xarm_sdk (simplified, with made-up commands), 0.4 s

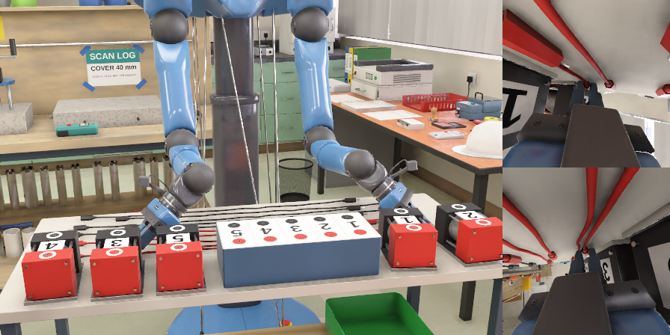R 623 -333 862, 24 -73 -64, 95 32 0, 13. L 621 377 859, 43 64 -64, -83 56 0, 13. Base. Camera 1793 -227 1399, -95 14 -29, 15 99 -1
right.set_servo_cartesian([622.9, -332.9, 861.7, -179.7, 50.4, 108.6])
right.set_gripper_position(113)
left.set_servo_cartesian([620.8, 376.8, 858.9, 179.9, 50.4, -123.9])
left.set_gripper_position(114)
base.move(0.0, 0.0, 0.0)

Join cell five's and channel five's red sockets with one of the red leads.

right.set_servo_cartesian([621.1, -327.5, 904.1, -184.6, 45.4, 101.7])
right.set_gripper_position(3)
left.set_servo_cartesian([618.0, 363.0, 904.1, 186.3, 45.6, -114.8])
left.set_gripper_position(0)
base.move(-0.1, 0.0, 0.0)
